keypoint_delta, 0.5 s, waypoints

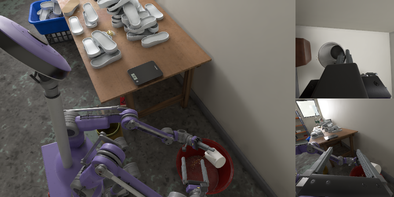R 167 946 336, 2 16 99, 97 24 -6, 80. L 338 1208 491, 69 -39 -61, -17 -91 38, 7. Camera 1775, -3 80 59, 100 4 0

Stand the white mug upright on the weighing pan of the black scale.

R500500500 L482468503475436555479413548
